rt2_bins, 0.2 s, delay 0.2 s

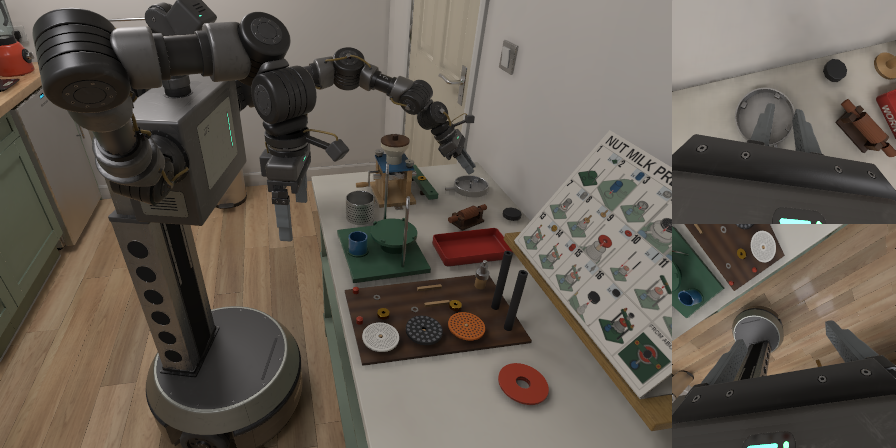R 422 -387 343, 0 0 -100, 0 -100 0, 110. L 820 325 90, 65 -15 -75, -22 -98 0, 27. Base. Camera 598 -1024 768, -13 82 -56, 99 15 -2

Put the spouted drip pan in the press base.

0 128 128 128 128 128 128 0 128 129 127 128 128 128 193 128 128 128
